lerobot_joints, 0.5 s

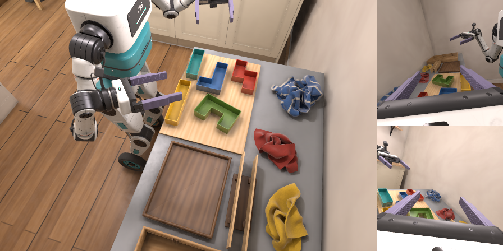R joints -6 30 64 141 -75 82 -36, 356 -305 335, 80 59 -11, 60 -74 31, 128. L joints 13 31 13 121 -72 78 -45, 411 134 274, 25 -96 -10, -97 -24 -7, 128. Torso joints 377. Base. Camera 540 -785 935, -13 50 -85, 97 25 0
{"right_j1.pos": -6.2, "right_j2.pos": 30.0, "right_j3.pos": 63.8, "right_j4.pos": 141.4, "right_j5.pos": -74.6, "right_j6.pos": 81.9, "right_j7.pos": -35.7, "right_grip.pos": 100, "left_j1.pos": 12.5, "left_j2.pos": 30.8, "left_j3.pos": 12.7, "left_j4.pos": 121.3, "left_j5.pos": -72.0, "left_j6.pos": 78.4, "left_j7.pos": -45.4, "left_grip.pos": 100, "t1.pos": 377.2, "forward.pos": 0.0, "left.pos": 0.0, "turn_left.pos": 0.0}

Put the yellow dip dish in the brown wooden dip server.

{"right_j1.pos": -1.7, "right_j2.pos": 40.5, "right_j3.pos": 45.2, "right_j4.pos": 138.3, "right_j5.pos": -75.8, "right_j6.pos": 79.2, "right_j7.pos": -33.1, "right_grip.pos": 69, "left_j1.pos": 12.6, "left_j2.pos": 36.4, "left_j3.pos": 22.7, "left_j4.pos": 123.2, "left_j5.pos": -63.1, "left_j6.pos": 82.3, "left_j7.pos": -39.8, "left_grip.pos": 100, "t1.pos": 377.2, "forward.pos": 0.1, "left.pos": 0.0, "turn_left.pos": 0.0}
